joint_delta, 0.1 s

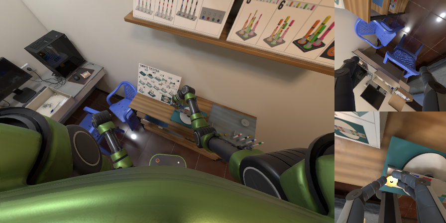R joints -13 21 65 38 -79 97, 577 -39 122, 0 -4 -100, 2 -100 4, 14, tips 0 -15 144, 12 11 144, -12 19 147. L joints 35 -18 124 -26 -106 -32, 328 462 224, 42 39 -82, -90 5 -44, 126, tips 0 75 145, 12 -74 147, -12 -74 147. Torso joints 825. Base. Camera 99 6 989, 44 4 -90, 8 -100 0

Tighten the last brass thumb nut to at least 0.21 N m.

R500490513499502509487t500512495i500496498m500486495 L501498502500501499500i500500500m500500500 B500500500
